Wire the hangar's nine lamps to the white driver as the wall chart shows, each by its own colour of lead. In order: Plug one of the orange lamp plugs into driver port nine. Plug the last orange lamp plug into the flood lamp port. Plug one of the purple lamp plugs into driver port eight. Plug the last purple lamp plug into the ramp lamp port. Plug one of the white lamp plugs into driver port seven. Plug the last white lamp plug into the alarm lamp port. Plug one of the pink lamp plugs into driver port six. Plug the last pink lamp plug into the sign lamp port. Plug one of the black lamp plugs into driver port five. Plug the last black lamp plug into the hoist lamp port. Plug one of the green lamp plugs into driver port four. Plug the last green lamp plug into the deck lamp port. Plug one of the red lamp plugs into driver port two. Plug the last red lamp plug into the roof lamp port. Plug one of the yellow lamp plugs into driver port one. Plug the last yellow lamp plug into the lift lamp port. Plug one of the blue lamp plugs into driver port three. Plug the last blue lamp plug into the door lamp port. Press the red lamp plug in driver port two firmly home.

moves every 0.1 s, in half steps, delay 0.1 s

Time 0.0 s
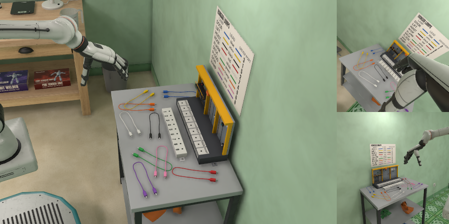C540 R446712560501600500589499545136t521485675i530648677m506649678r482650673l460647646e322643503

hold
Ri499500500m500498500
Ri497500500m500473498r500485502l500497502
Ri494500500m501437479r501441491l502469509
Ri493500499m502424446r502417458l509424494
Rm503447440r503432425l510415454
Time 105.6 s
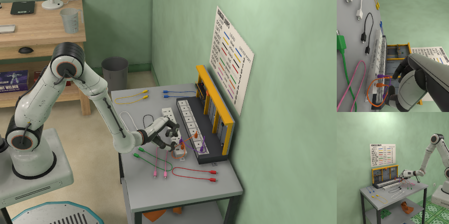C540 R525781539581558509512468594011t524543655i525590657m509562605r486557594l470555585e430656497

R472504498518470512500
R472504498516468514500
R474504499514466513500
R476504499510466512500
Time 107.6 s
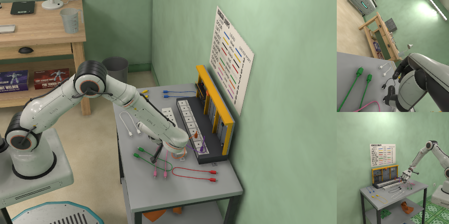C540 R495786552500586551424467556011t524543655i525590657m509562605r486557594l470555585e447670499

R477502524482470500500
R477502524482470500500
R477502522480472500500
R477502524480472498500
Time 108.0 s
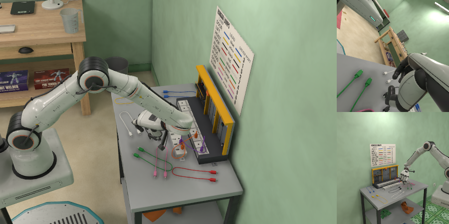C540 R489788557490593536413474541011t524543655i525590657m509562605r486557594l470555585e447672508

R477502524480470498500
R477502524478470497500
R477504524478472497500
R475504521478472495500
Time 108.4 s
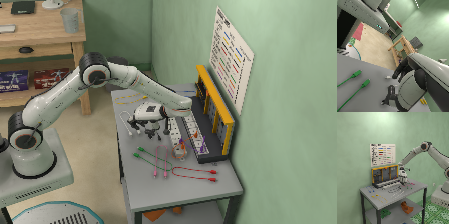C540 R484789561486597518405481524011t524543655i525590657m509562605r486557594l470555585e446674518

R477502522478472495500
R477502522477474495500
R477504522477474493500
R477502522477474493500
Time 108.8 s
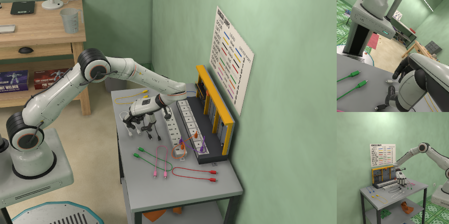C540 R480790565488599498401488506011t524543655i525590657m509562605r486557594l470555585e443676528

R475502521477472493500
R475504521477472491500
R475504519477474491500
R477502520478474489500
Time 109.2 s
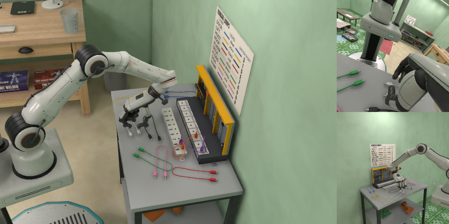C540 R475791569496598479401493487011t524543655i525590657m509562605r486557594l470555585e439678538

R477502520478474489500
R476504517478476489500
R478504516480478490500
R483502515484480490500
